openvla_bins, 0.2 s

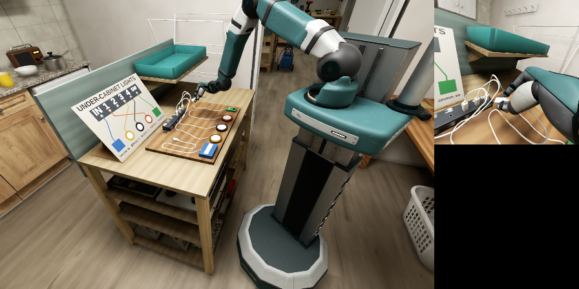R -124 -264 1136, -58 59 57, -22 -78 59, 3, tips 13 31 125, 16 54 126, 7 45 63. Base. Camera 644, -2 -78 -62

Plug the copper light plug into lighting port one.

122 129 118 139 125 101 0 128 128 128 128 128 128 128 128 128 128 128 128
